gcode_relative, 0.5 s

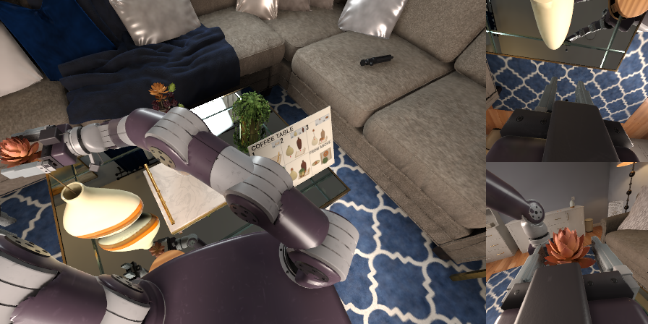R 459 396 529, 1 100 0, 100 -1 0, 92. L 363 520 368, -1 0 -100, -98 -21 1, 38. Base. Camera 9 -18 982, 51 -16 -84, -30 -95 0

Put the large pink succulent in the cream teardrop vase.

T1 G91 G1 X-4.3 Y-3.4 Z-96.3 A0.0 B0.0 C0.0 S89.3
